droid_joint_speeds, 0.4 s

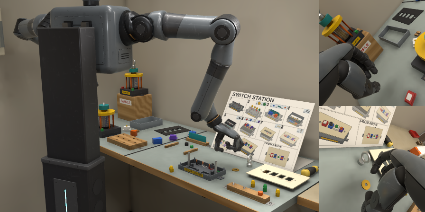R joints 7 94 -85 117 3 -59 161, 255 -500 69, 0 0 -100, 25 -97 0, 23, tips 17 19 107, 26 74 109, 6 43 74, -13 40 66. L joints 47 83 -67 88 119 -36 -44, 578 403 218, 0 -1 -100, -74 67 -1, 17, tips 16 -30 123, 25 -64 125, 6 -63 124, -13 -40 66. Torso joints 895. Base. Camera -1151 -834 581, 89 41 -21, 42 -91 -1

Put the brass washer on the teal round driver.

[-0.06, 0.01, 0.03, -0.20, 0.12, 0.16, 0.10, 0.75, 0.000, 0.000, 0.000, 0.000, 0.000, 0.000, 0.000, 0.000, 0.000, 0.000, 0.000, 0.000, 0.00, 0.00, 0.00, 0.00, 0.00, 0.00, 0.00, 0.82, 0.000, 0.000, 0.000, 0.000, 0.000, 0.000, 0.000, 0.000, 0.000, 0.000, 0.000, 0.000, 0.000, 0.000, 0.000, 0.000]
